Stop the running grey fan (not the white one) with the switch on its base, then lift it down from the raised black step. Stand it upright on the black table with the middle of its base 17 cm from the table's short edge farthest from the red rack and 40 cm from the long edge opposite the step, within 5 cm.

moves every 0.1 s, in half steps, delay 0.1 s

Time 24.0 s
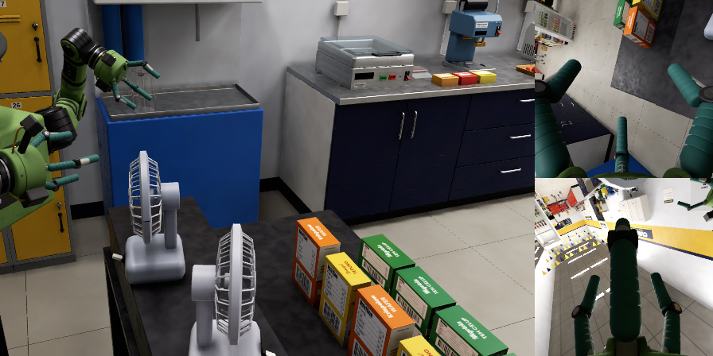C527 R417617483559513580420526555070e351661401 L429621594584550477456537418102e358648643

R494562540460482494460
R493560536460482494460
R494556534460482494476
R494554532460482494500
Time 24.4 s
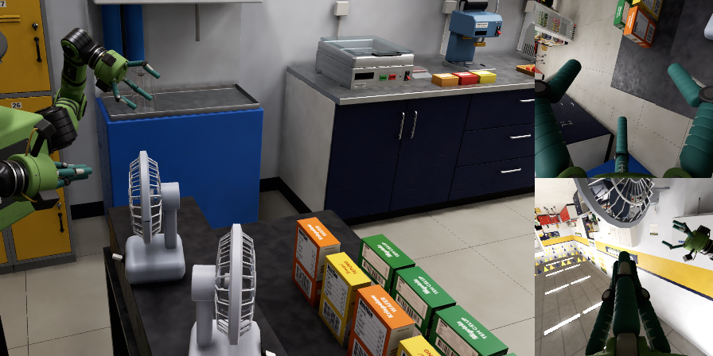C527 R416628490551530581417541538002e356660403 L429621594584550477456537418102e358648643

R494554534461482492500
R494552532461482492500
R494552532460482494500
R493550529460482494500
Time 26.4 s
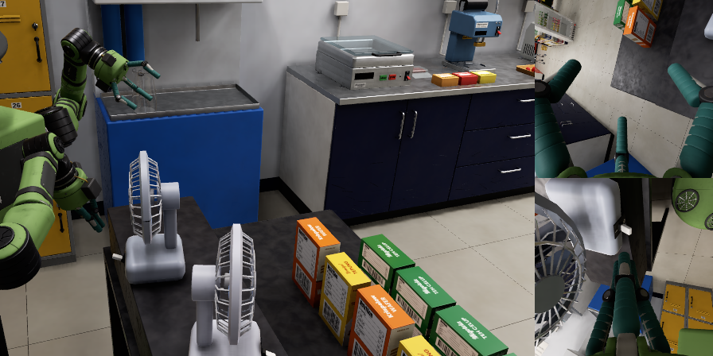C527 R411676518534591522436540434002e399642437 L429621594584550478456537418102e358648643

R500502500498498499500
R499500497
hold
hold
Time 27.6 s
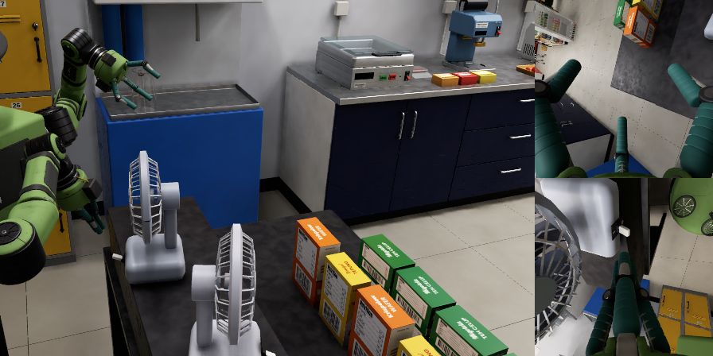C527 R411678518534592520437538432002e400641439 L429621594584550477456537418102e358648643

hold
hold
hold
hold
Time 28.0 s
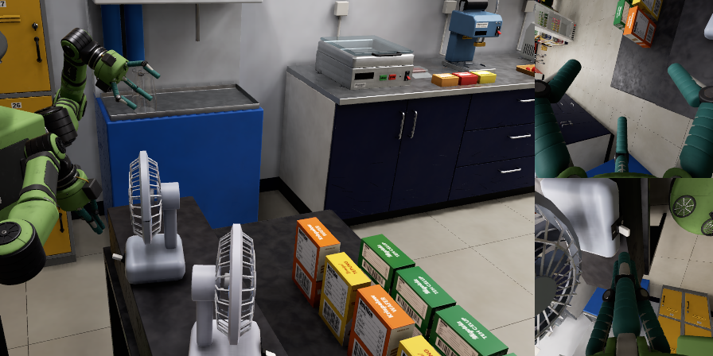C527 R411678518534592520437538432002e400641439 L429621594584550477456537418102e358648643

hold
hold
hold
hold
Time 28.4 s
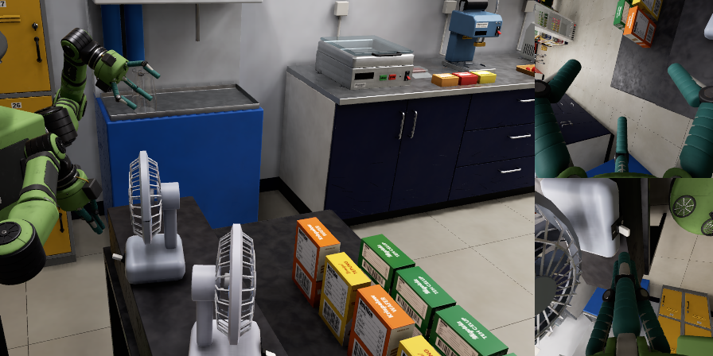C527 R411678518534592520437538432002e400641439 L429621594584550477456537418102e358648643

hold
hold
hold
hold
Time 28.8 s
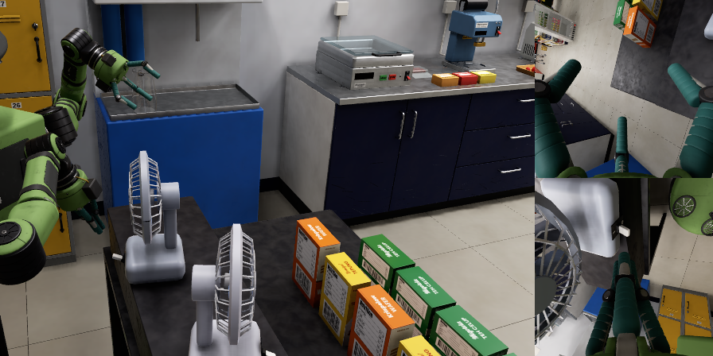C527 R411678518534592520437538432002e400641439 L429621594584550477456537418102e358648643

hold
hold
hold
hold
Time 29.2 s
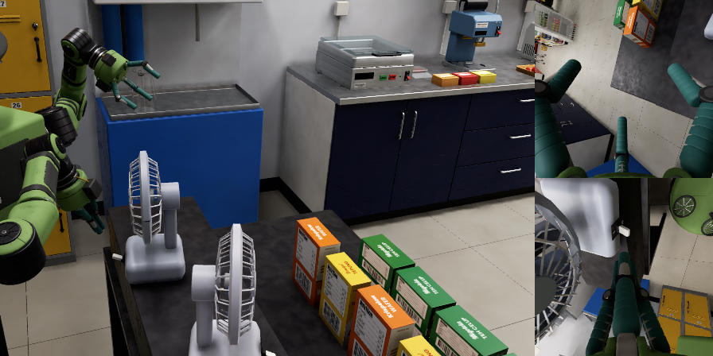C527 R411678518534592520437538432002e400641439 L429621594584550477456537418102e358648643

hold
hold
hold
hold
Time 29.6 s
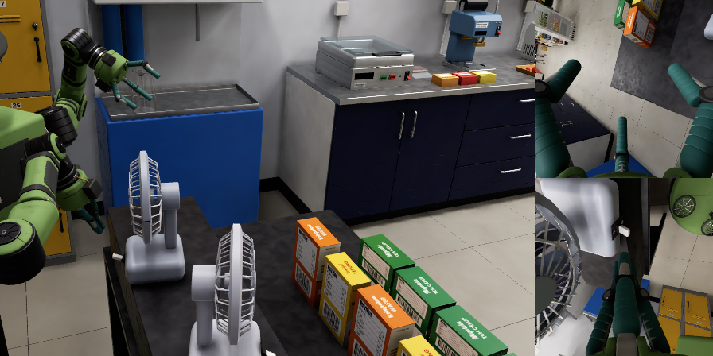C527 R411678518534592520437538432002e400641439 L429621594584550477456537418102e358648643

hold
hold
hold
hold
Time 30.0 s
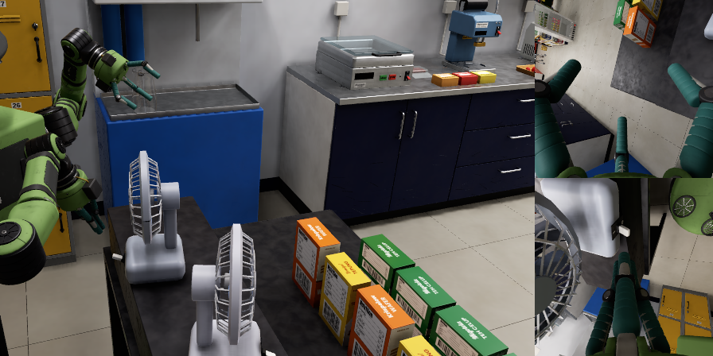C527 R411678518534592520437538432002e400641439 L429621594584550477456537418102e358648643

hold
hold
hold
hold
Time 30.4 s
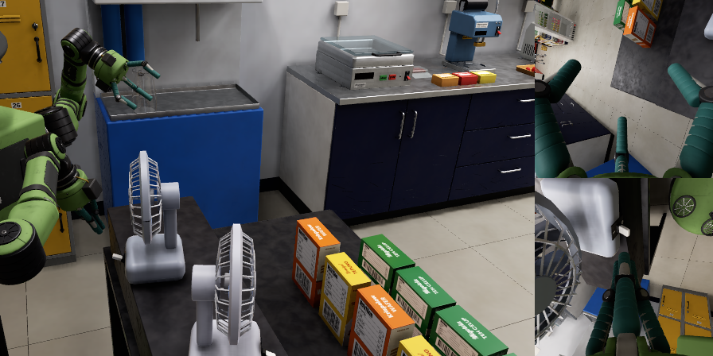C527 R411678518534592520437538432002e400641439 L429621594584550477456537418102e358648643

hold
hold
hold
hold
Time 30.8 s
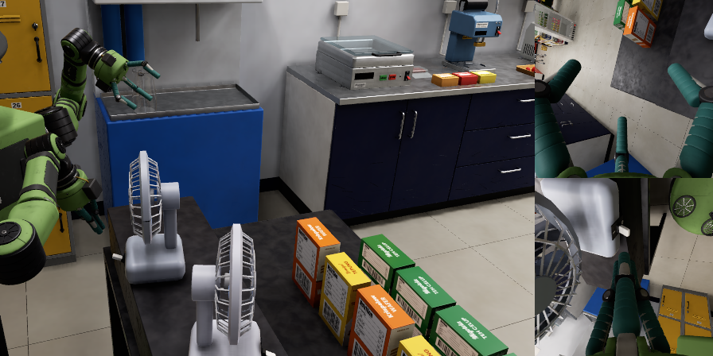C527 R411678518534592520437538432002e400641439 L429621594584550477456537418102e358648643

R509520505
R516540509
R522560515
R524562516
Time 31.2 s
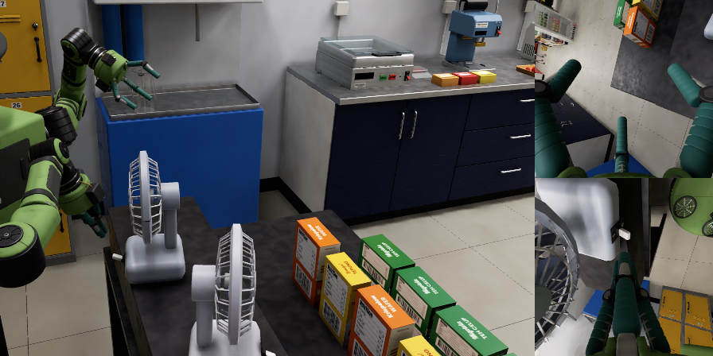C527 R413682519534592520437538432002e400643440 L429621594584550477456537418102e358648643

R522558515
R519550512
R512544508
R505538504
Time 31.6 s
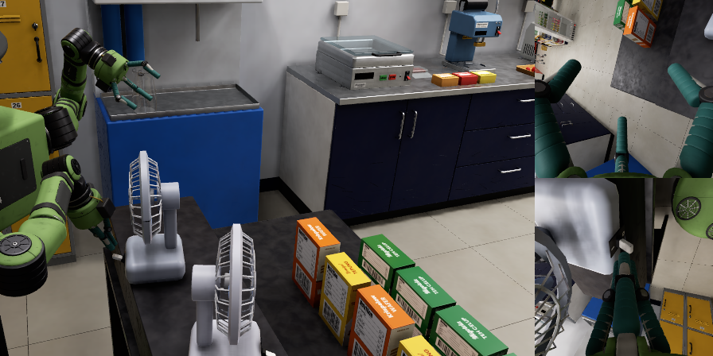C527 R417692522534592520437538432002e400649441 L429621594584550477456537418102e358648643

R498536499
R492534498
R492532498
R499534497
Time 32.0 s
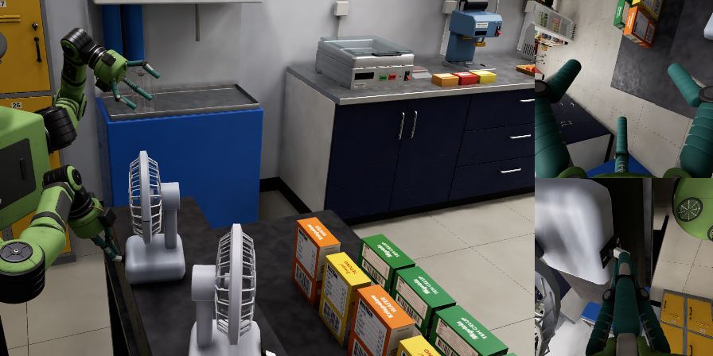C527 R416698522535591520438539432002e400653441 L428621594584550477456537418102e358648643

R501524498
hold
hold
hold
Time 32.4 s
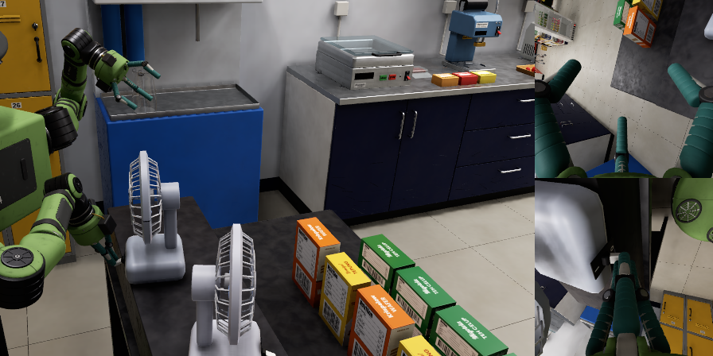C527 R416702522534592520437538432002e399655441 L429621594584550477456537418102e358648643

hold
hold
hold
hold
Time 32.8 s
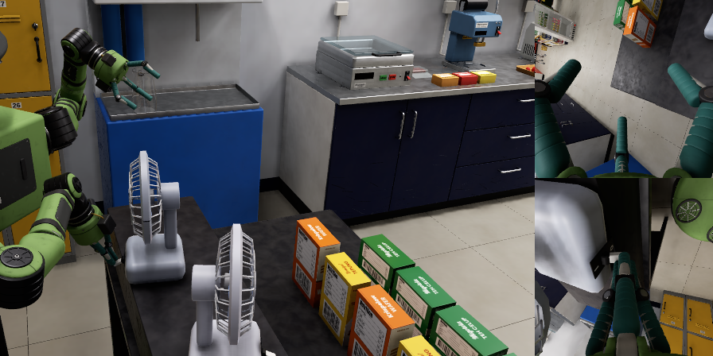C527 R416702522534592520437538432002e399655441 L429621594584550477456537418102e358648643

hold
hold
hold
hold
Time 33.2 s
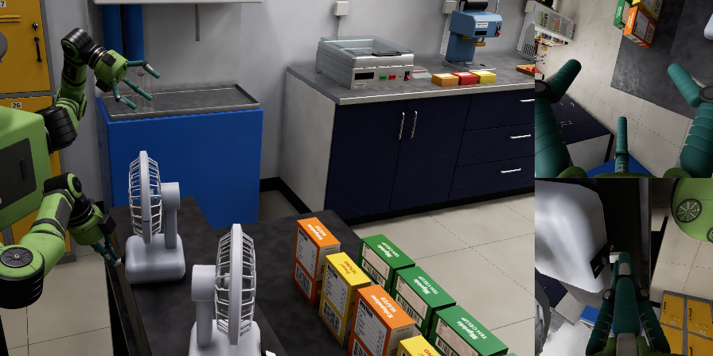C527 R416702522534592520437538432002e399655441 L429621594584550477456537418102e358648643

hold
hold
hold
hold
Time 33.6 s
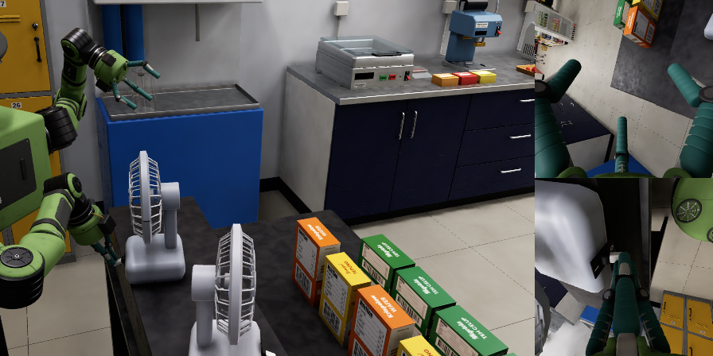C527 R416702522534592520437538432002e399655441 L429621594584550477456537418102e358648643

hold
hold
hold
hold
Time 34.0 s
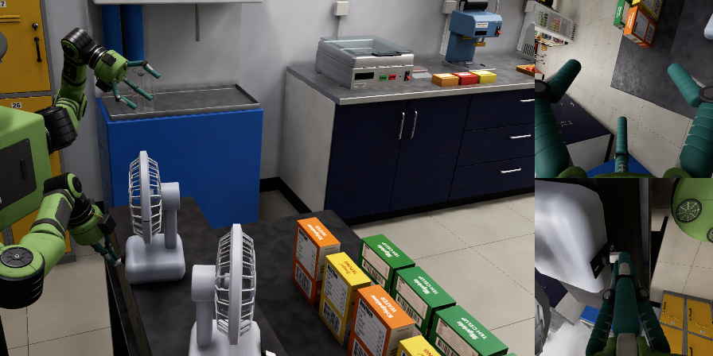C527 R416702522534592520437538432002e399655441 L429621594584550477456537418102e358648643

hold
hold
hold
hold
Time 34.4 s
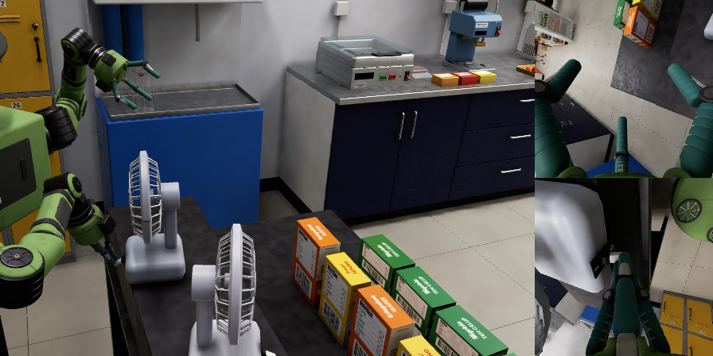C527 R416702522534592520437538432002e399655441 L429621594584550477456537418102e358648643

hold
hold
hold
hold
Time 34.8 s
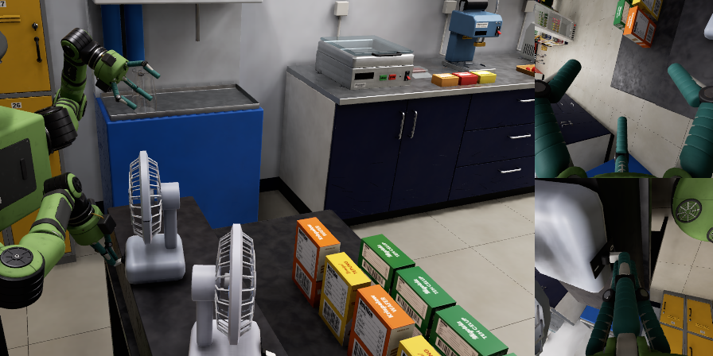C527 R416702522534592520437538432002e399655441 L429621594584550477456537418102e358648643

hold
hold
R496478499 L504500472505510504500
R492454493 L506502445510522507500
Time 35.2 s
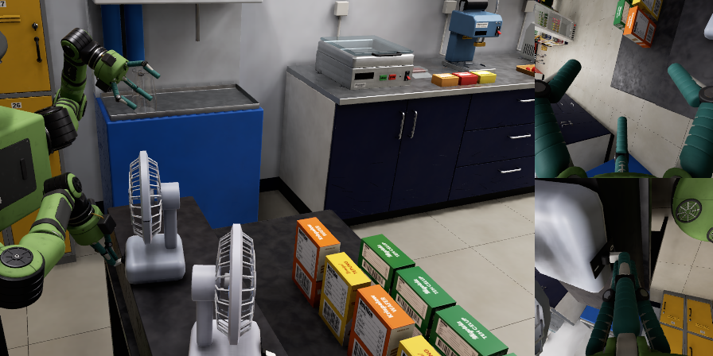C527 R416702522534592520437538432002e399655441 L429621594584550477456537418102e358648643

R486430479 L510502421515532511500
R485424460501500503500 L511502418517536514500
R486428437 L511502418519538514500
R489442419501498503500 L510502421519538514500
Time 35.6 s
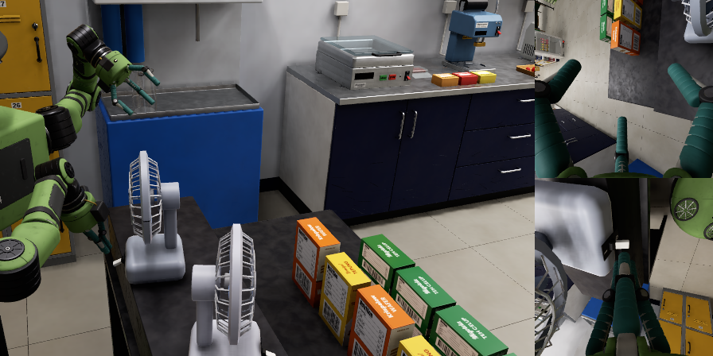C527 R414690517534592521437539432002e399649438 L431621581574558467439540432102e369640645

R491456407503498505500 L507502425519538514500
R493464401503498505540 L506502426516538515500
R494468400503498505540 L507502429516538515500
R495468400503498505540 L509502432517538514500e675494420
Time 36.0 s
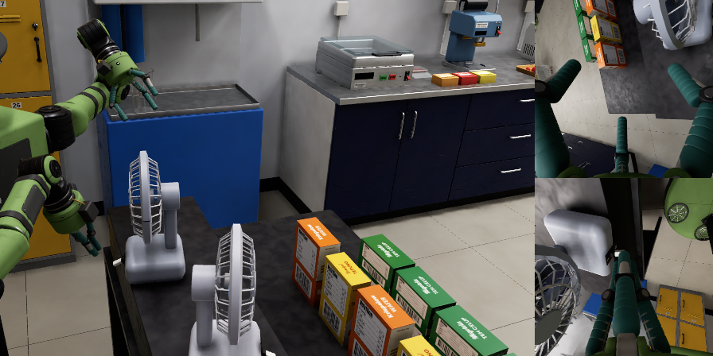C527 R412681501532592523437538432013e389645422 L432622567560569458421540453102e392632643

R495470400503498505540 L509502432519538514500e653490413
R495470402501498504540 L507502431519538514500e618482415
R493472408501498503540 L505500430519538512500e588476425
R494474417501498503520 L505500430519538512500e568470431
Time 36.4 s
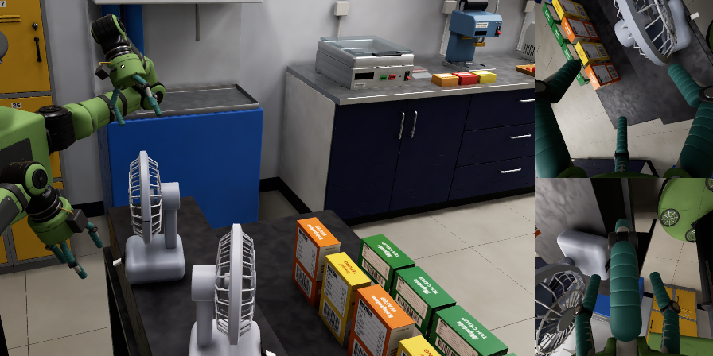C527 R412676483529592525437538432091e373643408 L434622555542578454409536477102e419630629

R494478431 L507500431519538514500e554466435
R498482447 L507502429519536514500e544462438
R499490468499500502500 L509502425517538514500e537462440
R500496485 L509502423517536514500e535460435
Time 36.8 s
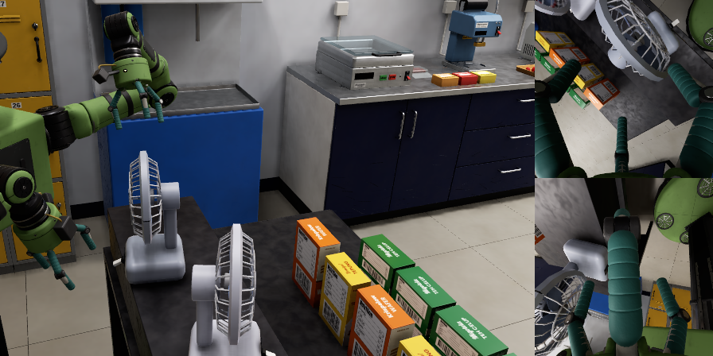C527 R411672471528593526438538432100e360641401 L435622543524587456404529503102e430624616

L509502425515534513500e528458436
L508502433514528510500e522462442
L505500456
L502500480504508501500
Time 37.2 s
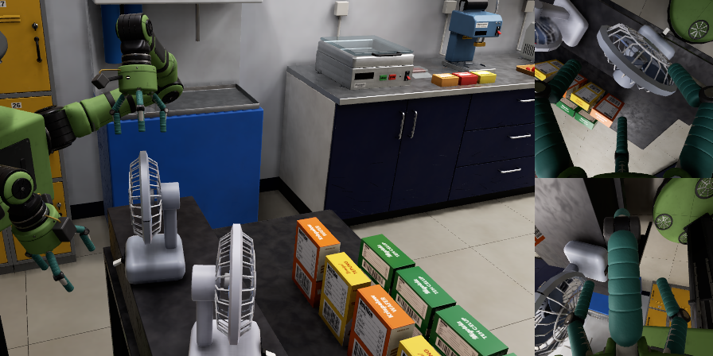C527 R411672470527593525437537432100e358641400 L436623530509592462405520525102e436617605

hold
hold
hold
L500500500
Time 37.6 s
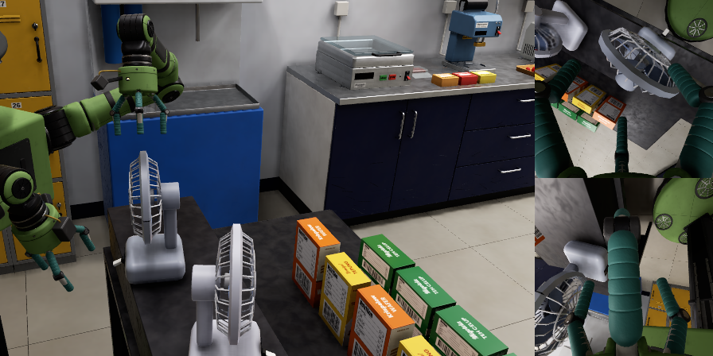C527 R411672470528593525437537432100e359641400 L436623528508592462406519527102e437615603

hold
L499510496
L501528490
L503546482
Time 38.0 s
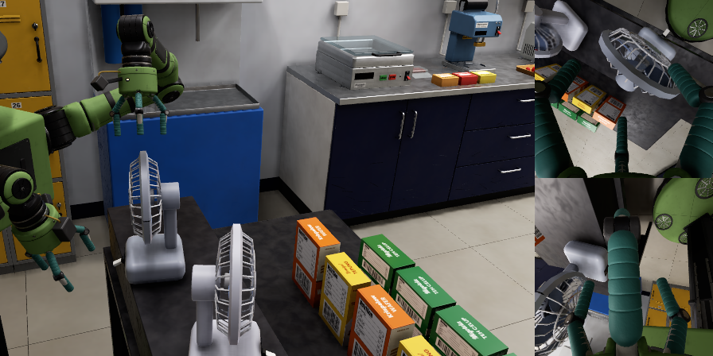C527 R411672470528593525437537432100e359641400 L436623528508592462406520527102e437615603

L503554478
L503554478
L502550480
L503542484
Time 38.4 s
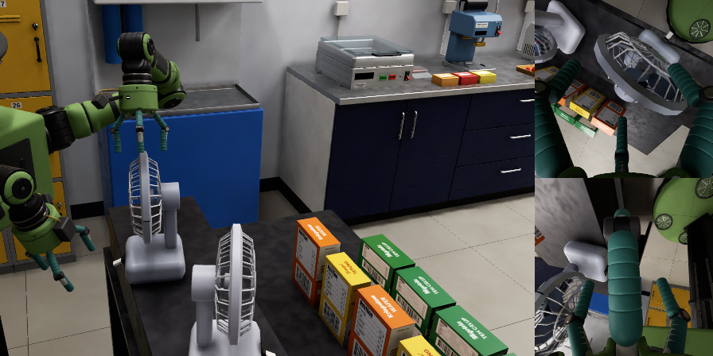C527 R411672470527593525437537432100e359641400 L437633524508592462406520527102e438619603

L502534486
L501522490
L500512494
hold
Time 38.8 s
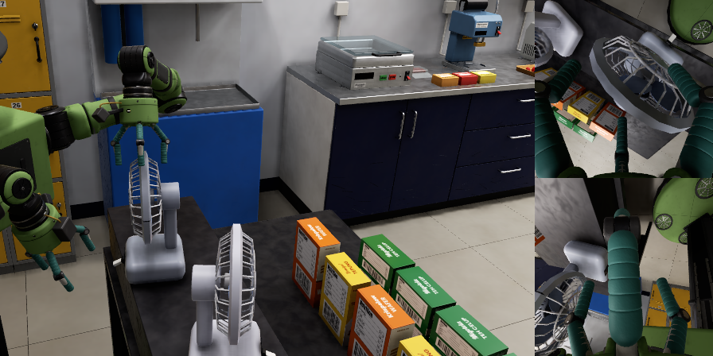C527 R411672470527593525437537432100e359641400 L437638522508592462406519527102e439622602

hold
L499500502500500500460
L499500502500500500460
L500500500500500500460
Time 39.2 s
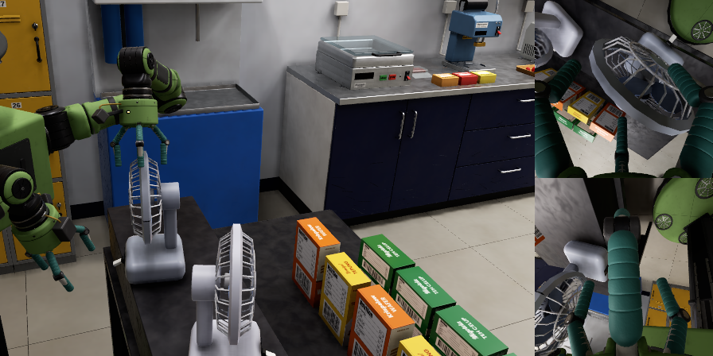C527 R411672470528593525437537432100e359641400 L437639522508592462406520527100e439623602

L500500500500500500467
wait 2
L500494500
L500486500
L501472498
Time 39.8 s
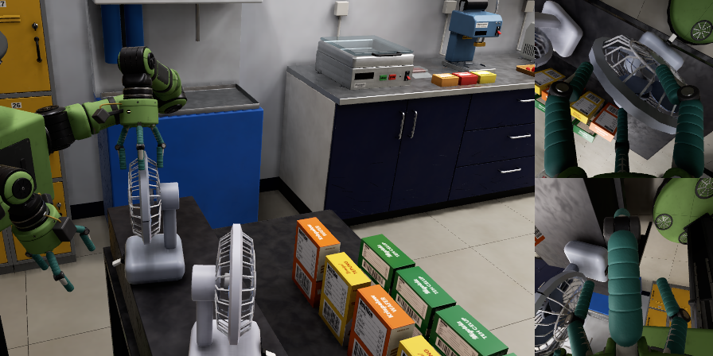C527 R411672470527593525437537432100e359641400 L437639522508592462406519527080e439623603

L499456497
L498450499
L497448501
L497460501
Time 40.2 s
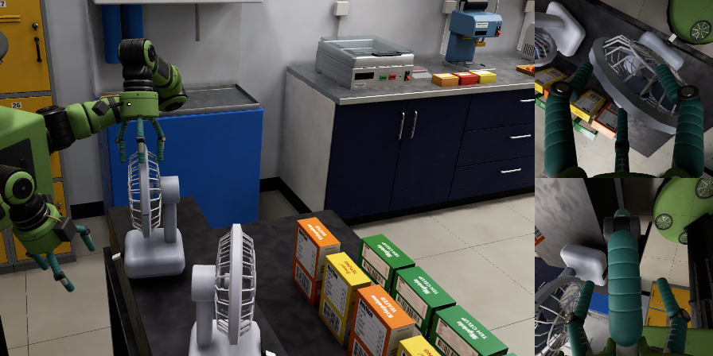C527 R411672470527593525437537432100e359641400 L438633522508592462406519527080e440620600

L497476501
hold
hold
L518494524500494500500
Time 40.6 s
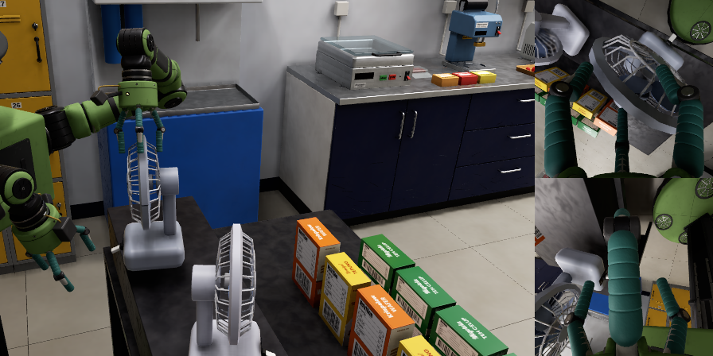C527 R411672470527593525437537432100e359641400 L437629522508592462406519527080e439618599

L538494547500488500500
L562492576500480500500e473512559
L574492592501474498500
L582492601501470498500
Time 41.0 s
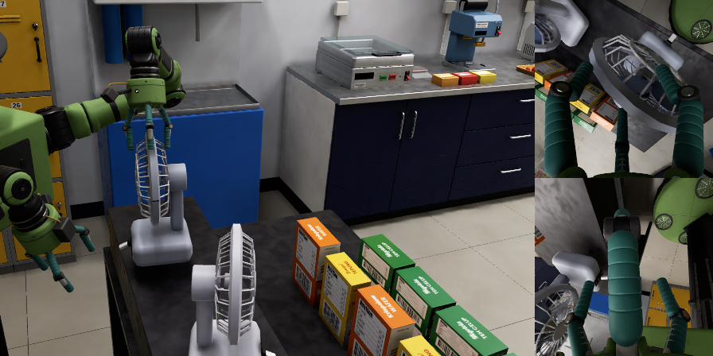C527 R411672470527593525437537432100e359641400 L443628528510592462404519521080e437620605

L583492603503468499500
L586492602502466501500
L585492604500464500500
L587492604500462500500
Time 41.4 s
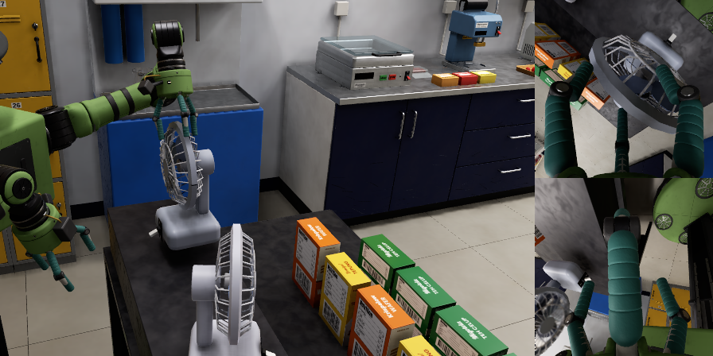C527 R411672470527593525437537432100e359641400 L458628546517592465402520503080e432623615

L584492606500460500500
L585492604502460501500
L586490602501460498500
L586490602501462498500
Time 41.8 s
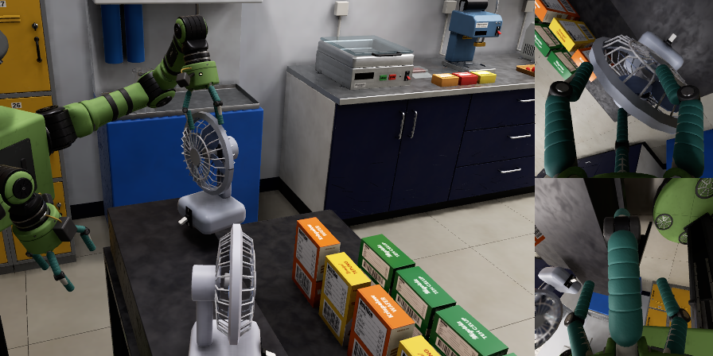C527 R411672470527593525437537432100e359641400 L474627565525592470404519480080e428625619

L585492604501462498500
L583504603500462500500
L579522596502464501500
L566554579503466499500
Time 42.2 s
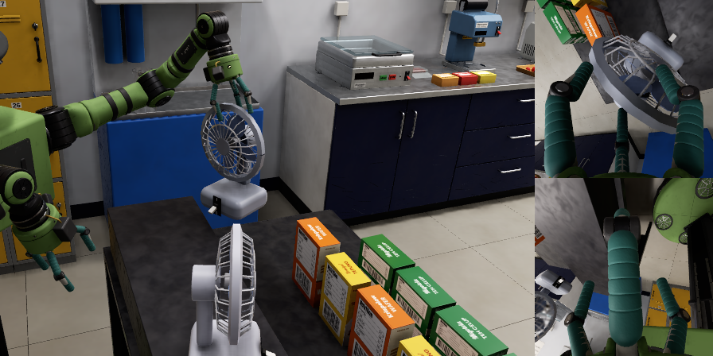C527 R411672470527593525437537432100e359641400 L489627584531592477411519458080e428624620

L549584557503468499500
L527610534500468500500
L510622514500472500500
L499622502500482500500
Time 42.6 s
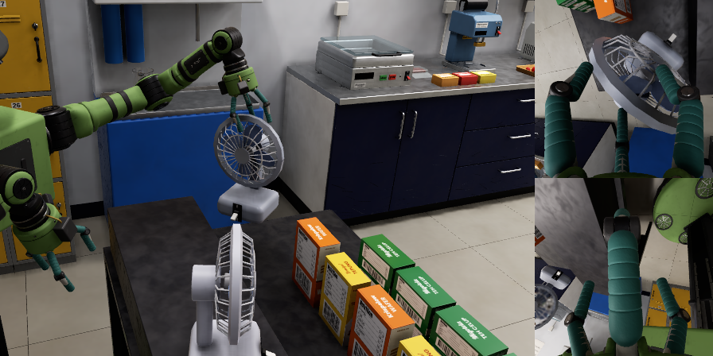C527 R411672470527593525437537432100e359641400 L500644597536592485424520438080e423632626

L497614497
L497598497
L497582497
L496564499
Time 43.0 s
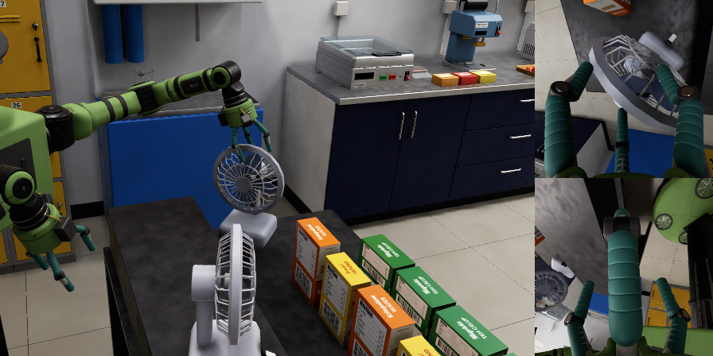C527 R411672470527593525437537432100e359641400 L500663597538592487427520434080e418636630

L494544498
L496524501
L496506499
hold
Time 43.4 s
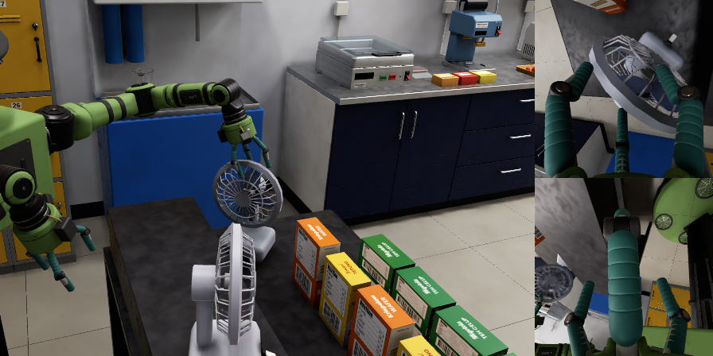C527 R411672470527593525437537432100e359641400 L500673597537592486427520434080e416637632

hold
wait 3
L496492499
L494492498
hold
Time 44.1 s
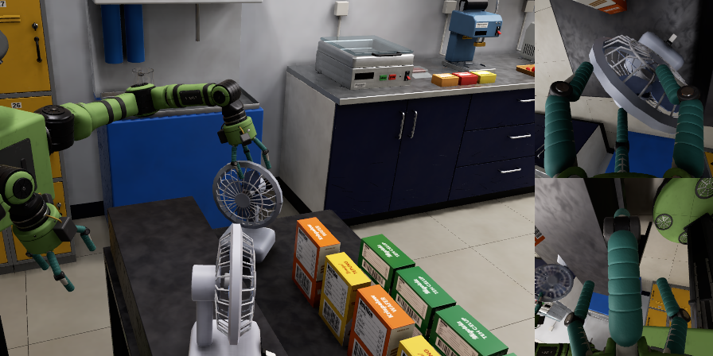C527 R411672470527593525437537432100e359641400 L500673597537592487427520434080e416637632

hold
hold
hold
L498498499
L498504499
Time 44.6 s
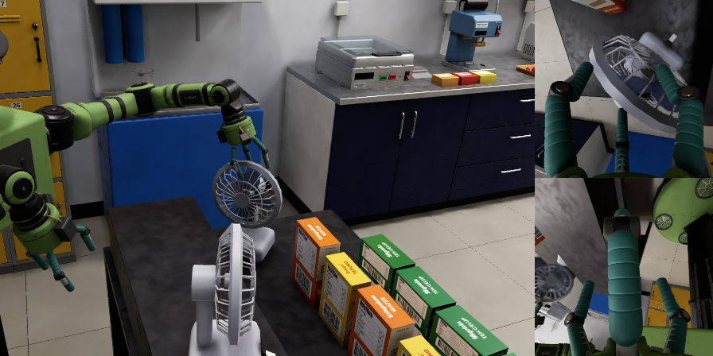C527 R411672470527593525437537432100e359641400 L500673597537592487427520434080e416637632

L498508499
L496510499501498503500
L496508499
L496508499
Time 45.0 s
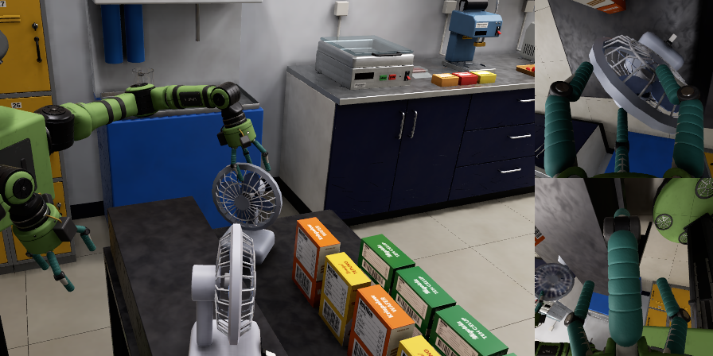C527 R411672470527593525437537432100e359641400 L500675597537592487428519434080e416638632

L498508499
L497508501
L498512499
L500494500
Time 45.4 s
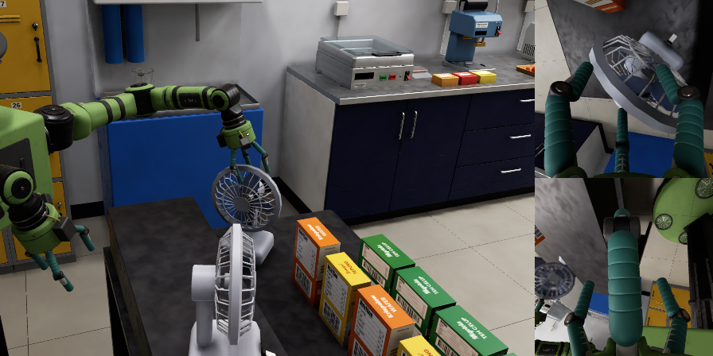C527 R410672470528593525437537432100e359641400 L499676597537592487428520434080e416638632

hold
hold
hold
hold
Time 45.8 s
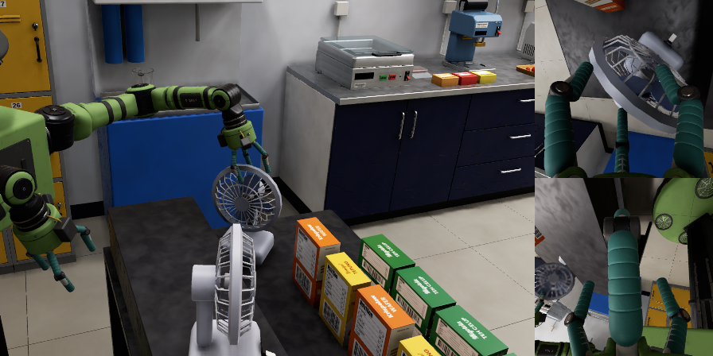C527 R411672470527593525437537432100e359641400 L500676597536592487428519434080e416638632

hold
L498498499501500498522
hold
hold
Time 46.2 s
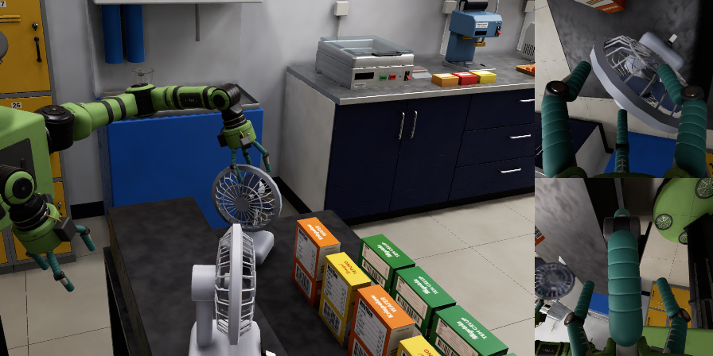C527 R411672470527593525437537432100e359641400 L500676597537592487428520434092e416638632

hold
L497494503
L490476505
L479446508
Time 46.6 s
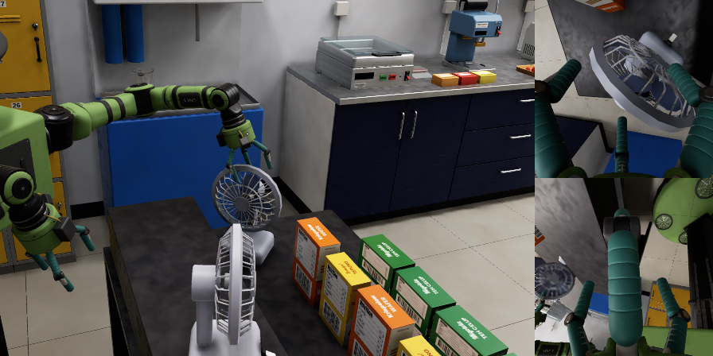C527 R411672470527593525437537432100e359641400 L499675597537592487428520434102e415638632

L467420511
L460402513
L458394514
L460400515
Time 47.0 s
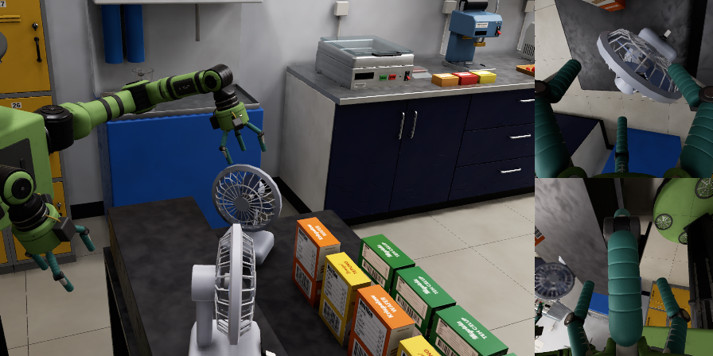C527 R411672470527593525437537432100e359641400 L493661599537592487428520434102e414636633

L465414512
L477440507
L488468505
hold
